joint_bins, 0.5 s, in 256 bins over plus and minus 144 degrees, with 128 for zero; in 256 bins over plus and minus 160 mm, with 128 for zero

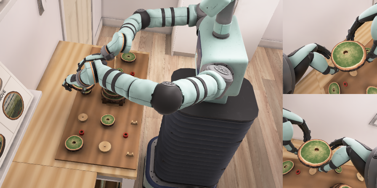R joints 89 15 -60 83 67 -102 143, 557 140 240, 18 47 -87, 94 -35 1, 68, tips 12 -1 104, 21 80 105, 5 79 105. L joints 112 75 -108 98 108 -40 51, 581 225 242, -4 -23 -97, -98 18 0, 39, tips 12 -13 104, 17 -65 105, 4 -65 105. Torso joints 243. Base. Camera 347 1019 1083, -2 -69 -72, -99 -8 10

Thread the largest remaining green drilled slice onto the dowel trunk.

126 142 134 146 139 127 121 165 125 127 128 127 131 127 128 126 128 144 125 122 141 119 119 164 78 129 127 129 128 128 129 128 128 128 128 128 128 128
